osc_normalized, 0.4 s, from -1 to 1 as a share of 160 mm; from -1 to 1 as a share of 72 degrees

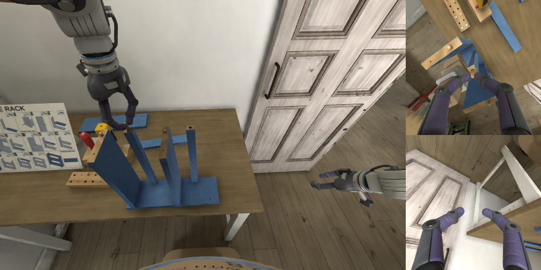R 372 -461 85, 48 17 -86, -46 88 -9, 34, tips 0 -26 146, 0 25 146. L 412 184 374, -3 5 -100, 88 -47 -5, 3, tips 0 9 146, 0 -11 146. Base. Camera 95 -6 674, 66 -2 -75, -4 -100 0

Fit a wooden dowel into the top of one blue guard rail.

[-0.001, 0.003, 0.002, 0.000, 0.000, 0.000, 0.46, 0.000, 0.000, 0.000, 0.000, 0.000, 0.000, 0.001, 0.004, -0.033, 0.000, 0.000, 0.000, 1.00, 0.000, -0.009, 0.000, 0.000, 0.000, 0.000, 0.000, 0.000, 0.000]
